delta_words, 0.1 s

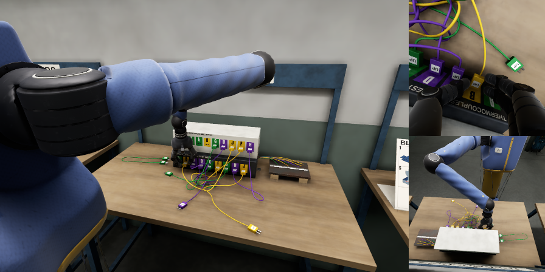R -119 607 1105, 4 97 24, -100 5 -5, 29, tips 0 -26 176, 15 26 178, -15 26 178. Base. Camera 667, -1 38 92, 100 2 0

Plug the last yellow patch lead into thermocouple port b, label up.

R left 2 up 26 near 11 cw 3 open 9t500493501i500503500m500502500 B500500500
